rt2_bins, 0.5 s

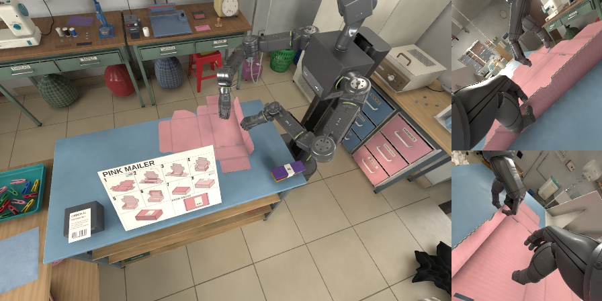R 579 -34 906, 3 -3 -100, 22 97 -2, 53, tips 12 7 104, 18 74 105, 4 72 105, -11 72 102, -23 74 92. L 503 70 872, 24 -5 -97, -95 19 -24, 0, tips 15 -30 91, 16 -41 91, 6 -37 53, -8 -34 48, -18 -34 44. Base. Camera 870 713 1777, -21 -50 -84, -95 30 6

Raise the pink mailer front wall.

0 95 88 132 129 131 64 88 128 128 128 128 128 128 128 128 128 128 128 128 128 128 128 110 107 128 128 129 140 255 128 128 128 128 128 128 128 127 127 127 126 126 128 127 127 128 128 128
